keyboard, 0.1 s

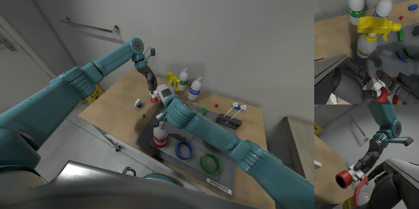R 30 386 358, 6 84 54, -37 -48 79, 46, tips 15 6 124, 15 90 125, 6 45 63. L -20 390 392, 15 58 -80, -36 -72 -59, 13, tips 15 -31 124, 20 -60 125, 3 -58 125. Base. Camera 1397, 0 78 62, 100 0 0

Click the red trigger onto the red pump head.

R> a3 f1 x15 L> x13
